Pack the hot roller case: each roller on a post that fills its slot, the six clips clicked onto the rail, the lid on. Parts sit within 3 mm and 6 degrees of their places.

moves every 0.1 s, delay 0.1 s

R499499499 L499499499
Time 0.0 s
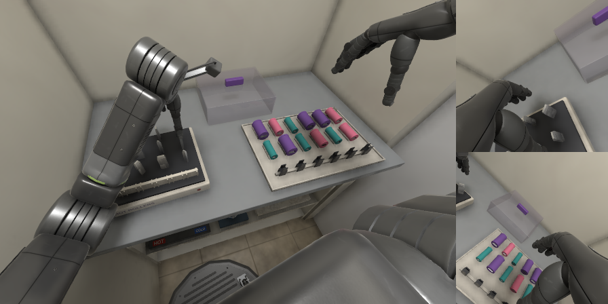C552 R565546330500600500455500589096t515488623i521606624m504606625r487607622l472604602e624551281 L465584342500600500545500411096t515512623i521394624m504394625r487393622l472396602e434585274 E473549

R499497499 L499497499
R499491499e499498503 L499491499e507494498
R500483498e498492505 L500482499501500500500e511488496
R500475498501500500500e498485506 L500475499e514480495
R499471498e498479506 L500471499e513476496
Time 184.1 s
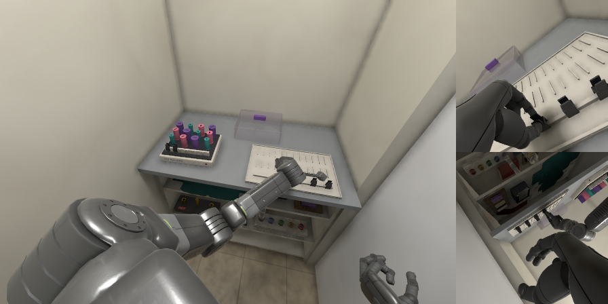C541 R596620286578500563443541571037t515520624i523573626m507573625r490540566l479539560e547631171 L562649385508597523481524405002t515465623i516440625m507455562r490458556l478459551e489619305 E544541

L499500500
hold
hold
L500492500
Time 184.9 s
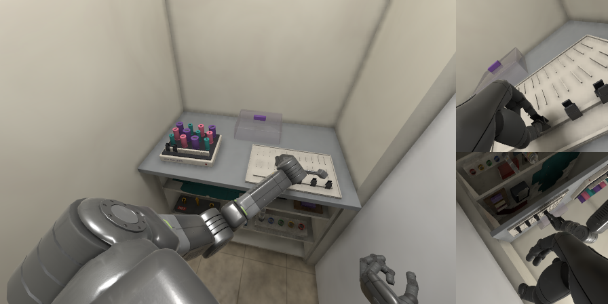C541 R596620286578500563443541571037t515520624i523573626m507573625r490540566l479539560e547631171 L559642386507597525481525405002t515465623i516440625m507455562r490458556l478459551e484617311 E544541

L449479516504499503500e466506505
L441489518504499504500
L439490519505499505500
L439491519505499505500
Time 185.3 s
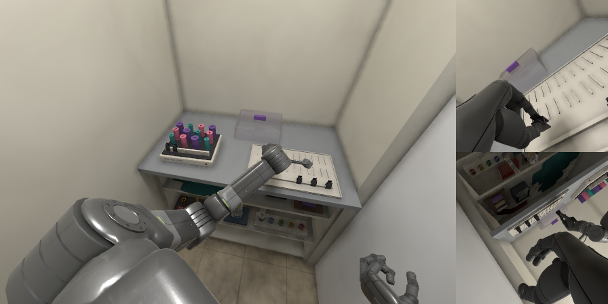C541 R596620286578500563443541571037t515520624i523573626m507573625r490540566l479539560e547631171 L540634392502596530481529406002t515465623i516440625m507455562r490458556l478459551e470619313 E544541

L440490519506499505500
L441490519506499504500
L441490519505499505500
L440490519505499505500e453491503
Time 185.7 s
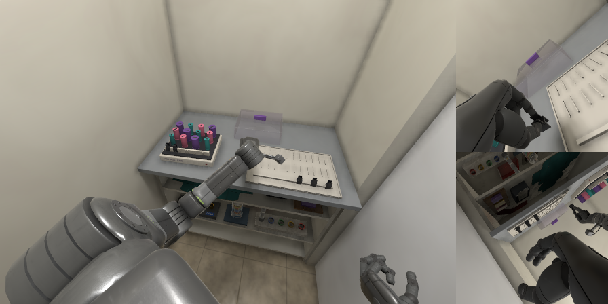C541 R596620286578500563443541571037t515520624i523573626m507573625r490540566l479539560e548631171 L518631400496593536480535408002t515465623i516440625m507455562r490458556l478459551e453618313 E544541

L440491519505499505500e453488501
L440491518505499504500e453487499
L440491518505499504500e456486496
L439492516504499504500e456485495
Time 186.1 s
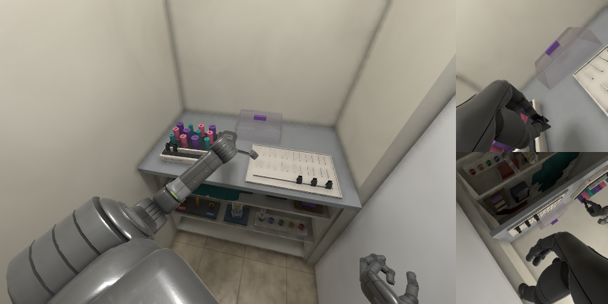C541 R596620286578500563443541571037t515520624i523573626m507573625r490540566l479539560e548631171 L495628407491590542479540411002t515465623i516440625m507455562r490458556l478459551e436614313 E544541

L438494515503499503500e457483493
L438496514e458481491
L438498513
L438498512
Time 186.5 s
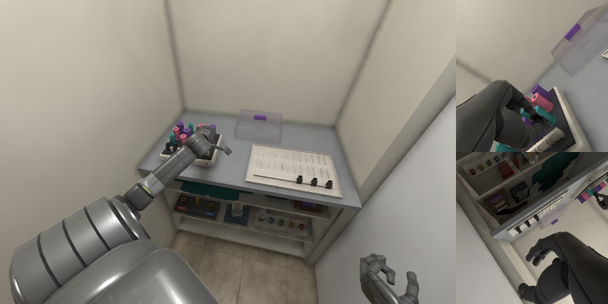C541 R596620286578500563443541571037t515520624i523573626m507573625r490540566l479539560e548631171 L471626413488588545479542412002t515465623i516440625m507455562r490458556l478459551e420607310 E544541

L440500512
L448506512
L459512511
L476511507
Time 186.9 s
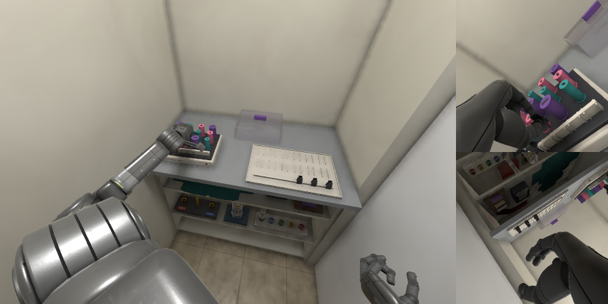C541 R596620286578500563443541571037t515520624i523573626m507573625r490540566l479539560e548631171 L450627418488588545479542412002t515465623i516440625m507455562r490458556l478459551e411601307 E544541

hold
hold
hold
hold
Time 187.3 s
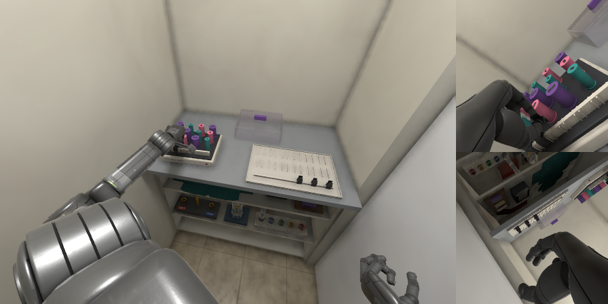C541 R596620285578500563443541571037t515520624i523573626m507573625r490540566l479539560e548631170 L445630419487588545479542412002t515465623i516440625m507455562r490458556l478459551e410600306 E544541

hold
L502500500
L503500500
hold
hold
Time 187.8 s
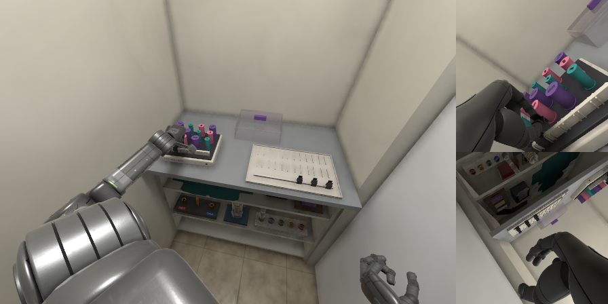C541 R596620285578500563443542571037t515520624i523573626m507573625r490540566l479539560e548631170 L446630419487588545479542412002t515465623i516440625m507455562r490458556l478459551e411601306 E544541

hold
L502504499
L501509499
L501511499
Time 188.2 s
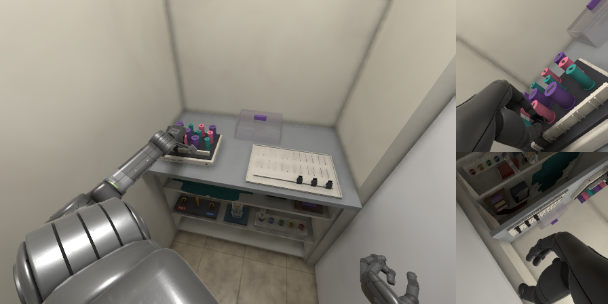C541 R596620285578500563443541571037t515520624i523573626m507573625r490540566l479539560e548631170 L446631419487588545479542412002t515465623i516440625m507455562r490458556l478459551e411602306 E544541

L501507500
L501503503
L502501506499499500500
L503500509492498501500
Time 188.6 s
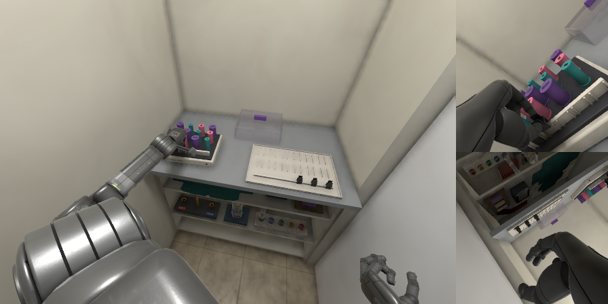C541 R596620286578500563443541571037t515520624i523573626m507573625r490540566l479539560e548631171 L446634420487589545479542411002t515465623i516440625m507455562r490458556l478459551e412602306 E544541

L505500509485496503500
L505498507483496503500
L507499503486496503500
L505501501491498501500
